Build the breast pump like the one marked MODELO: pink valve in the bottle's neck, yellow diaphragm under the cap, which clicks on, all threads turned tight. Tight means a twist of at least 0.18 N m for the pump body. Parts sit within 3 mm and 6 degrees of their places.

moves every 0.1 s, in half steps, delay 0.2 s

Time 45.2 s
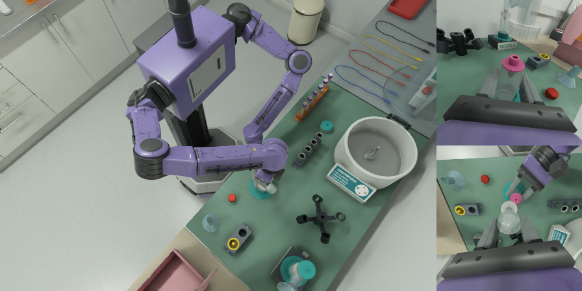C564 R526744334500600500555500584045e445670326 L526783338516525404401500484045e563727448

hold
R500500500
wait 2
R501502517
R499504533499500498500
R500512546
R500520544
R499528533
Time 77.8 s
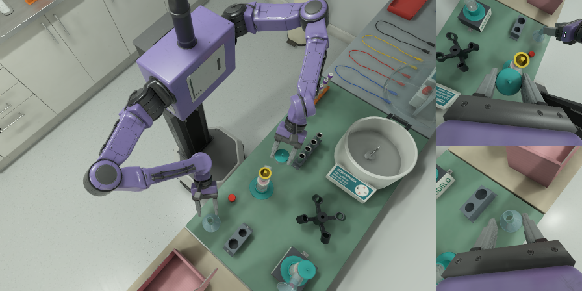C564 R471778310507575435400500490054e404689319 L538740349475583451411500545051e570682459

L490500491
hold
hold
hold
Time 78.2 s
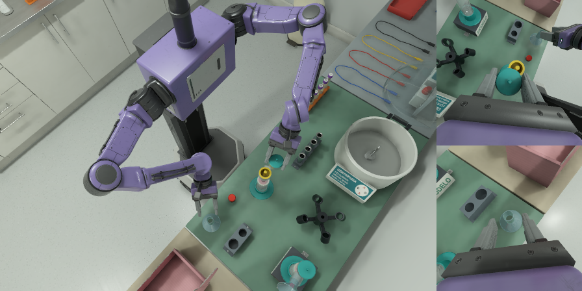C564 R471778310507575435400500490054e404689319 L534740346474583451411500546051e568682453

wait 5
L485498491
L470500481498500501500
L453502468
L447506464497500499500
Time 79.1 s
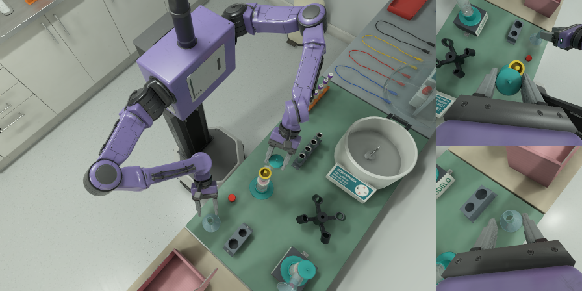C564 R471778311507575435400500490054e404689319 L533740345474583451411500546051e567682453

L456514469
L470522481
L485528491
L495530498
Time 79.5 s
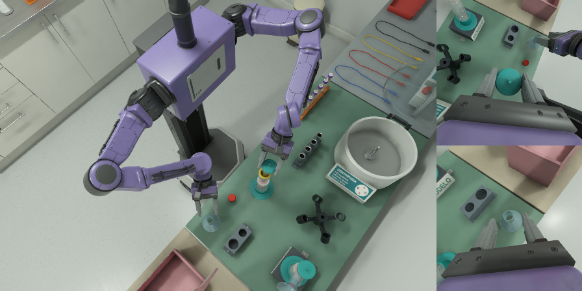C564 R471778310507575435400500490054e404689319 L526741340475583450411500546051e564682447

L498530501
L498532501
L498532501
L500530500
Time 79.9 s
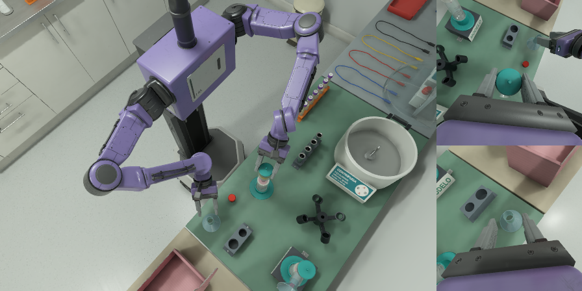C564 R471778311507575435400500490054e404689319 L525745339475583450411500546051e564684445

L500526500
L502524499
L500522500
L501522502
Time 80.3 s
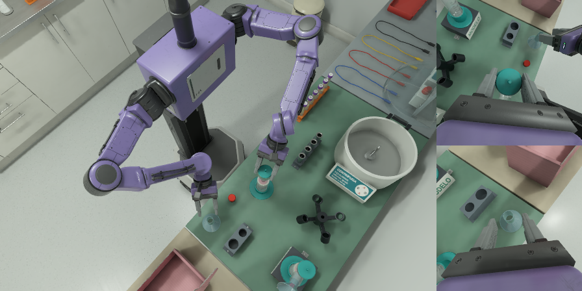C564 R471778310507575435400500490054e404689319 L524750339475583450411501546051e564686445

hold
hold
L502514499
L502508499
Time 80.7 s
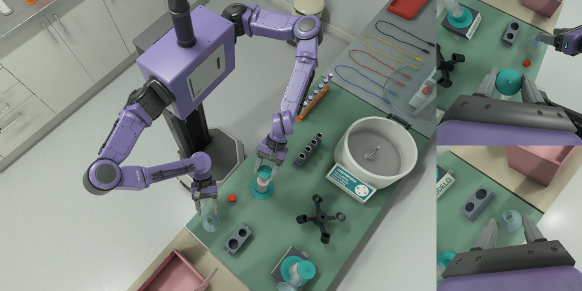C564 R471778311507575434400500490054e404689319 L524751339475582449411501546051e564686445

L502504499
L502500499
hold
hold
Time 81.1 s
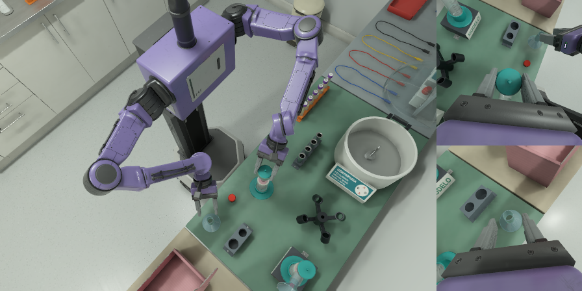C564 R471778311507575435400500490054e404689319 L524751339474582449411500546051e564686445

hold
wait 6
L503500501500500500540
L503500501500500500540
L501500502500500500525
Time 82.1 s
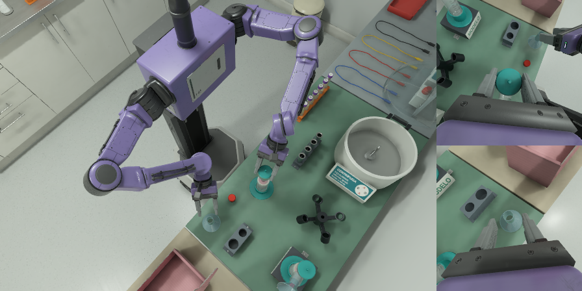C564 R471778311507575435400500490054e404689319 L524751339474583450411500546051e564686445

hold
R498508496501494502500 L502488505
R497522488501482502500 L506470513
R500540480500472500500 L513448525500498500500
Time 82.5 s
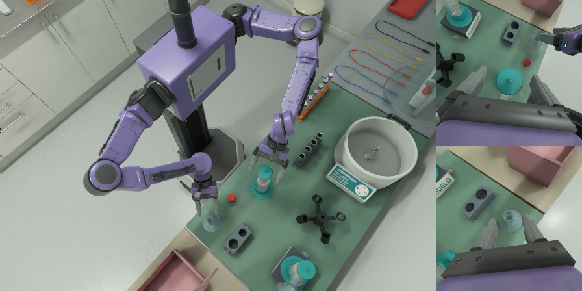C564 R471778311507575435400500490054e404689319 L525751339474583450411500546094e564686445

R506556473500464500500 L521432539498496501500
R510560472500466500500 L534426553496490502500
R510556474 L547434567495484502500e525458587
R509540481 L562446582493478503500
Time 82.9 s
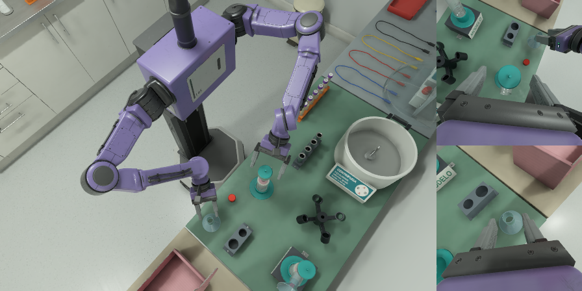C564 R471783308514576436402500479054e400692320 L526745342475582449411501545094e566683449

R506524489 L577458595491474504500
L584464607491470504500
L589466614491470504500
L585470609491470504500
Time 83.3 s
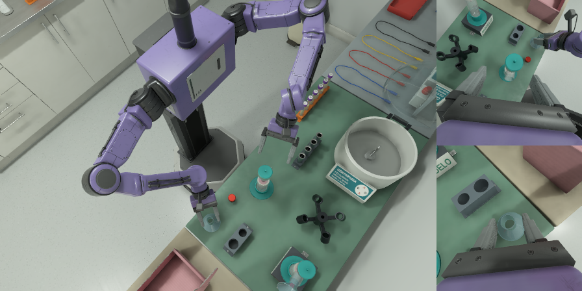C564 R473790304519576438405499469054e401694319 L534735353479580444407501536094e570677464

L576474600491474504500
L565478583493478503500
L550484563495482502500
L534490544
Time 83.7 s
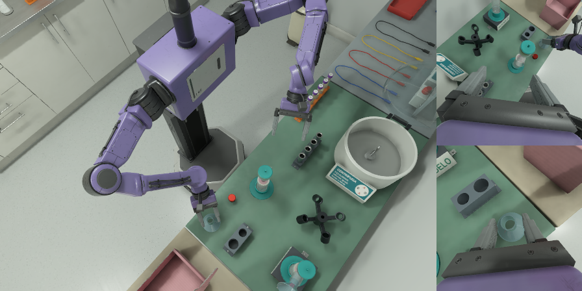C564 R473790304520576438405499469054e401694319 L547730370487576437402501521094e572678486

L519494524
L509498511500496500500
hold
hold
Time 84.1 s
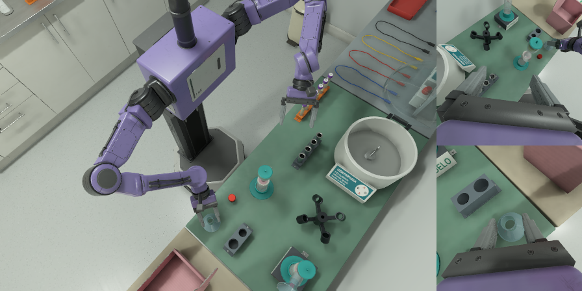C564 R473790304520576438405499469054e401694319 L554728379491575434401500513094e571680497

hold
hold
hold
R500500500500500500469
hold
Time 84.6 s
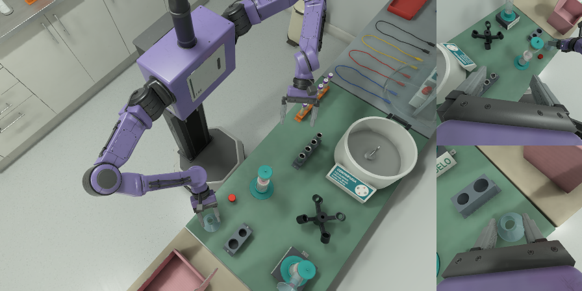C564 R473790304520576438405499469054e401694319 L554728379492575434401500512094e571680498

hold
hold
R499492498 L495492502500504500500
R500472500 L488478512498512501500
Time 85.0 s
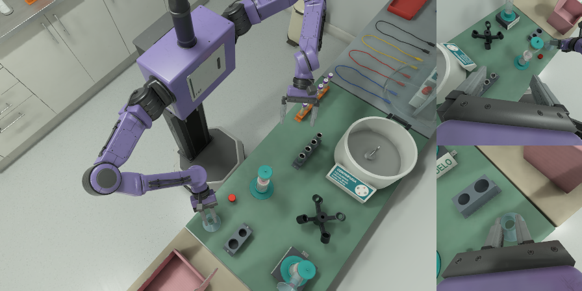C564 R473790304520575437405500469028e401694319 L554728379492575434401500512094e571680498

R507456510507502497500 L473462527496520502500
R519448529520504491500 L458454544495528502500
R538452553535506485500 L450462555493532503500
R557460576550510480500 L450484557493532503500
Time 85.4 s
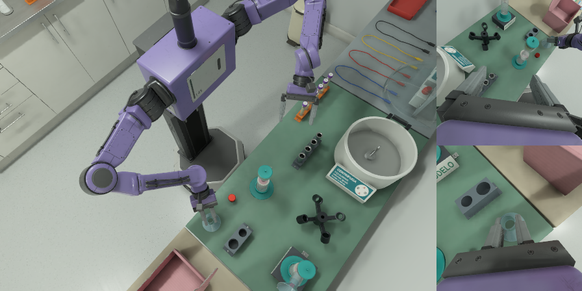C564 R473786305520577439405501470027e398694320 L552725381487574434402500518094e571680500

R573464592559512476500 L454518550493534503500
R582466604566512476500 L459554546493536503500
R586464611567512473500 L461576541493538503500
R583460614569512472500 L466586537493538503500
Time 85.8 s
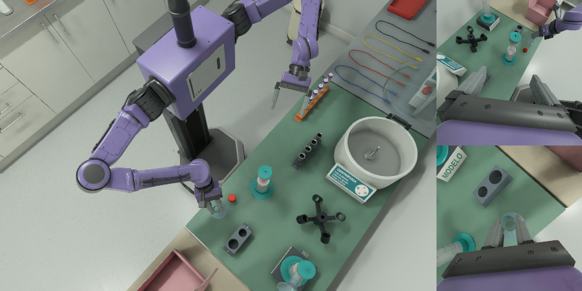C564 R481780316525587458404517477027e394694322 L545723389475571434406500535094e569684508

R581456615569514472500 L473580527493534503500
R581454615571514473500 L478566520495528502500
R580452613571514473500 L488546512496520502500
R580450613570512471500 L494528507
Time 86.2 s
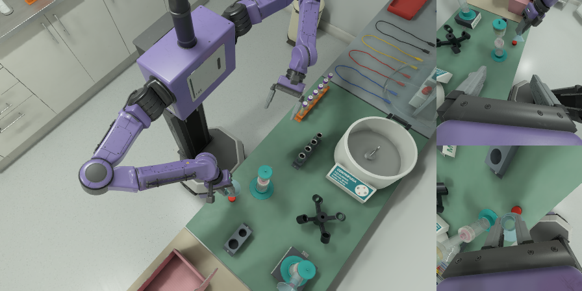C564 R493774333536593488407535493027e398692321 L540735395462568438415500552094e569691512

R580448613570514471500
R580446613569514472500
R580446613570514471500 L498500501
R581444611569514472500
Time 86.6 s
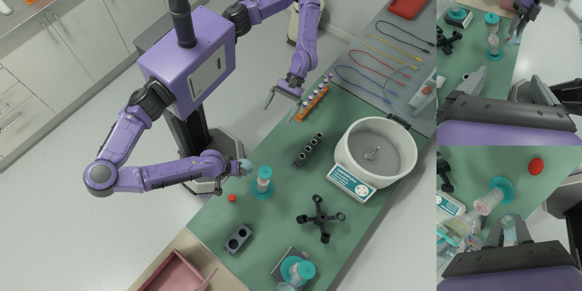C564 R506766350549586518413547514027e402691319 L539740396457567439418501558094e569693512

R582444608569514472500
R581444605569514472500
R574446599565512474500
R566452587558512477500
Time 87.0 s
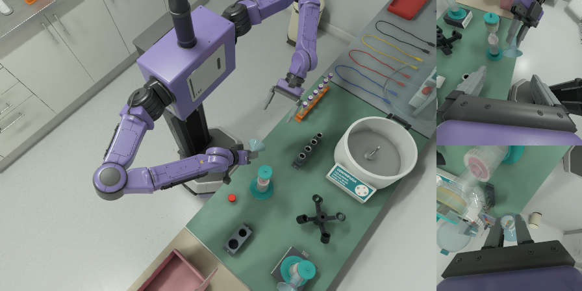C564 R518758367561567541421549537027e409693317 L538740396457567440418500558094e569693512

R555460570548510481500
R541470554537508486500
R527480536526506489500
R515488520515504494500
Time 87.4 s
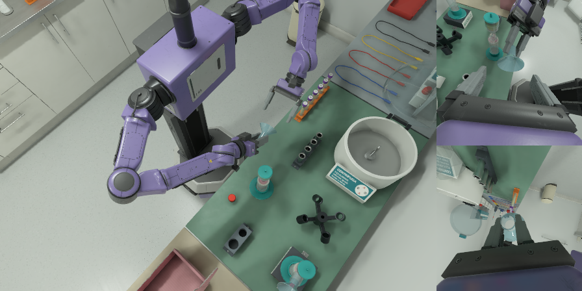C564 R528751380570546554429543556027e417698315 L538740396457567440418500558094e569693512

hold
hold
R501500502
hold
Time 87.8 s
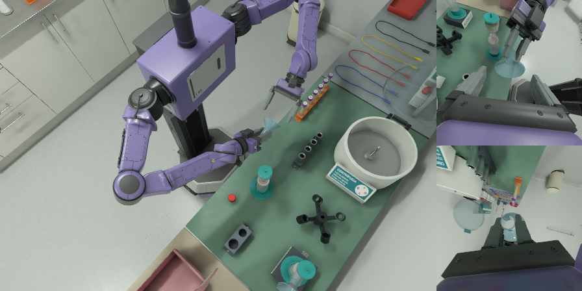C564 R530749383573538556432541561027e419702315 L538740396457567440418500558094e569693512

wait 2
L494510492
L486520484
L480532474498500501500
L475536467
L477534468
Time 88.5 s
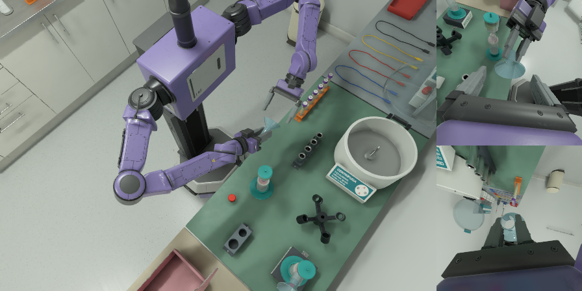C564 R530749384573538556432541561027e419702315 L538741395457567440418500558094e570693511

L481528476
L487518486
hold
hold
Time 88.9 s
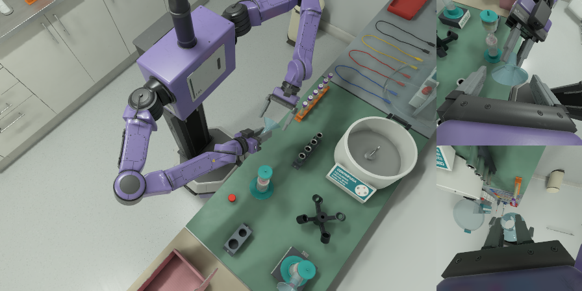C564 R530749383573538556432541561027e419702315 L534746390457567439419501558094e572693505

hold
hold
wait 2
L500500500500500500479
hold
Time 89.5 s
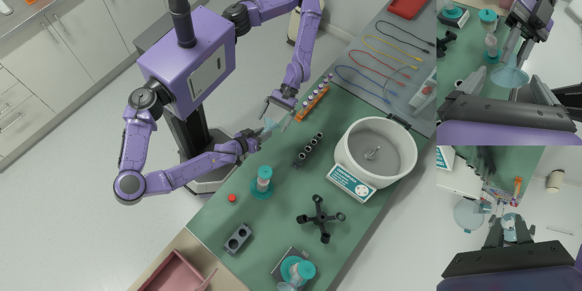C564 R530749383573538557432541561027e419702315 L534747389457567439418501558094e573693504

hold
hold
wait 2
R500500500500500500533
hold
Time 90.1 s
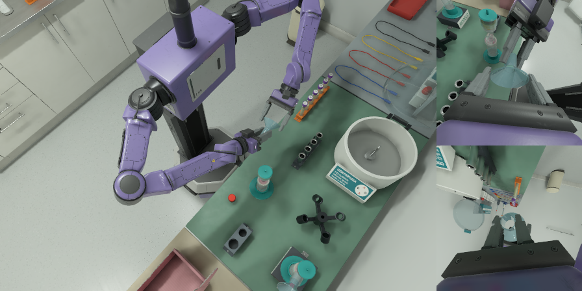C564 R530749383573538557432541561027e419702315 L534747389457567439418501558075e573693504

hold
hold
R491494495
R475488483
R458482468491496495500
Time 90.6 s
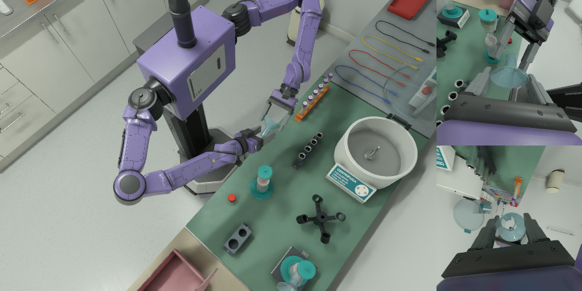C564 R530749383573538557432541561060e419702315 L534747389457567439418501558075e573693504

R446480456476488484500
R442488447452476471500
R445502439429464457500
R451518434410456448500
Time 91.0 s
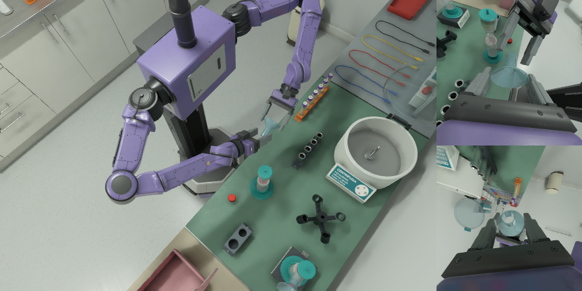C564 R526747380573539556432544558060e411704316 L534747389457567439418501558075e573693504

R458532429401452443500 L500500500
R464540426396450441500
R465544426395450439500
R470544426395450439500
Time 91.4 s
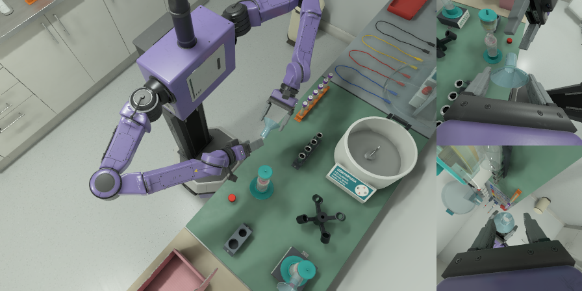C564 R518748370572543554439577520060e399706320 L534747389457567439418501558075e573693504

R472546427394450437500
R479548426393450440500 L505502491502496499500
R483548427393450440500 L512508477507492497500
R491546423393450440500 L520514456513486494500
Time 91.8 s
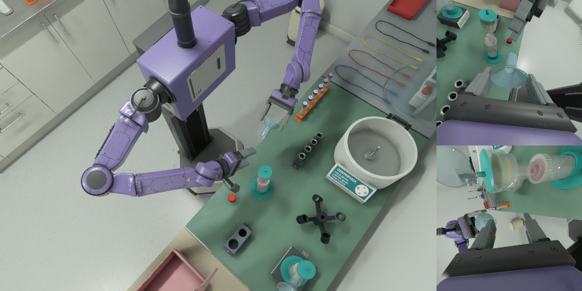C564 R513755359574548547469587460060e392707323 L533747389457567439418501558075e573693504

R499546424396450441500 L530522434518478492500
R510542428401454443500 L531526421521474489500
R518534437412458449500 L527528421521474489500
R522526451427466458500 L515526430518478490500
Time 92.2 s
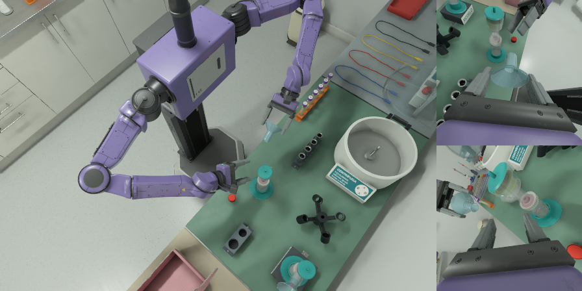C564 R511762347578548541510554417060e389707324 L536749384462571440415499553075e574691497

R522516466444474468500 L505522446
R517510479463482479500 L497516462
R510504489477490488500
R505502496
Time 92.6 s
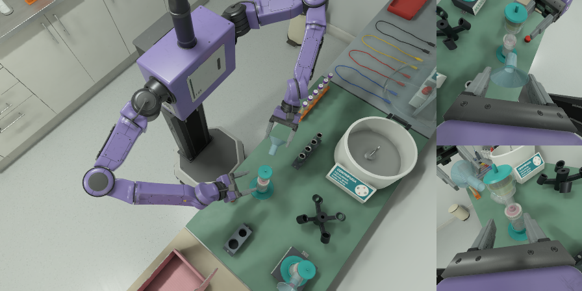C564 R514767339582544537536511407060e392710323 L539753373473578444409499542075e574685481

hold
hold
hold
hold
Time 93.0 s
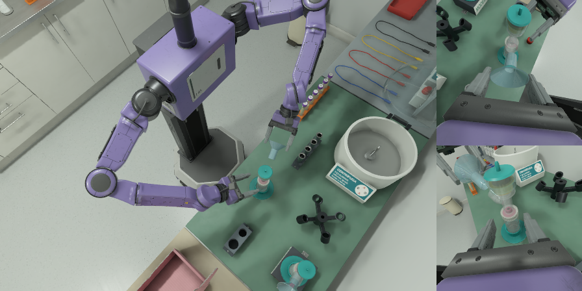C564 R515767337582544537540500409060e393711323 L538754370474579444409499541075e574685478

hold
R517510508500500500512
R535522515
R557538525
R567546529500502500500
R562544527
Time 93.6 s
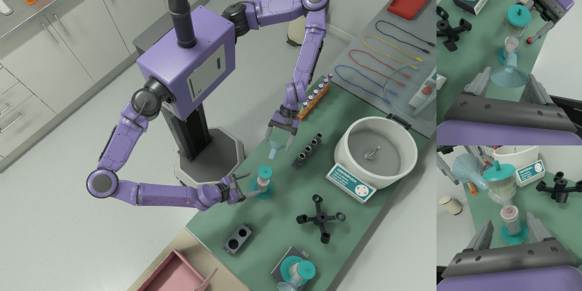C564 R517768338582544536541500409072e395712322 L538754370474579444409499541075e574685478

R552536523
R531522515
L498500501
hold
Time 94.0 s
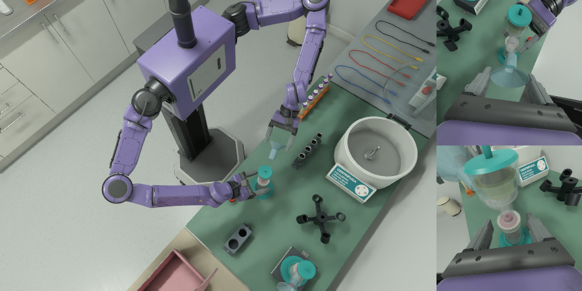C564 R527775342582544536540500408072e405717319 L539754370474579444409499541075e574685478

hold
hold
hold
hold
R501498502500500500472
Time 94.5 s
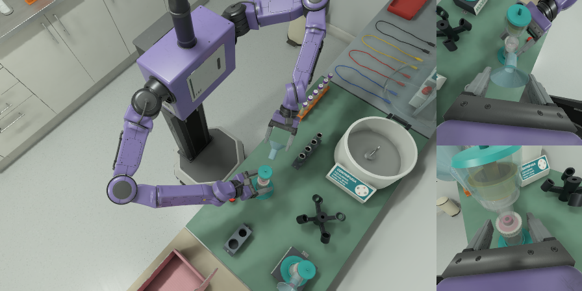C564 R529776343583544536540500408072e407718319 L538755370474579444409499541075e574685478

hold
hold
R500500500
hold
hold
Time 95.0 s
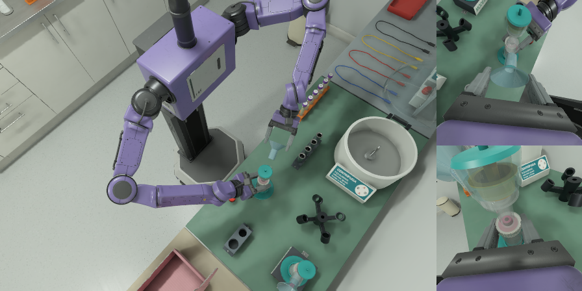C564 R529776343583544536540500408047e407718319 L538755370474579444409499541075e574685478

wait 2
L497500488499502498500
L493502475499504498500
L491506469
L489508470
L491508474500502500500
L490508478
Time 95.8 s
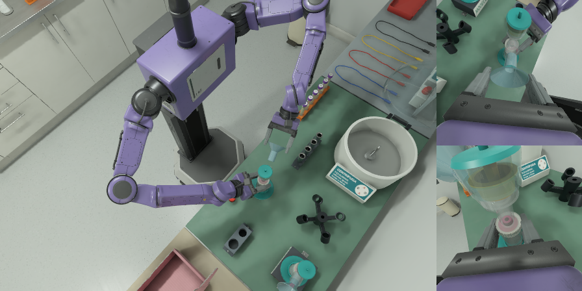C564 R529776343583544536540500408047e407718319 L538755368473579444410500543075e574685475

L491510480
L489510481
L489510481
L491510480
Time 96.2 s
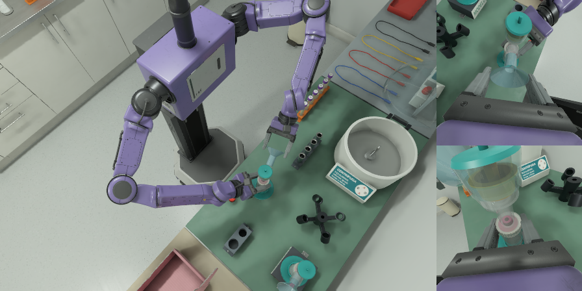C564 R529776343583544536540500408047e407718319 L536756364473579445410500543075e574686471

L491510480
L492510482
L494508487495500502500
L498506495489500505500
